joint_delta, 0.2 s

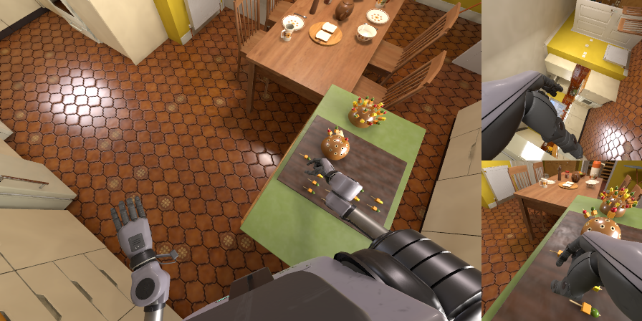R joints -47 39 119 -5 -39 102, 293 -403 83, 28 39 -88, 62 -77 -14, 15, tips 15 25 124, 22 67 125, 5 43 74, -11 40 66, -27 38 59. L joints -49 23 130 -83 -24 71, 334 316 262, 68 42 -60, -73 29 -62, 96, tips 15 12 123, 26 -105 124, 5 -106 125, -16 -106 122, -40 -102 103. Torso joints 636. Base. Camera 210 -18 841, 30 -11 -95, -35 -94 0

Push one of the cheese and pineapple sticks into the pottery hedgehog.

R500499500499501500501t500500500i500500500m500500500r500500500l500500500 Lm500500500 B468490455
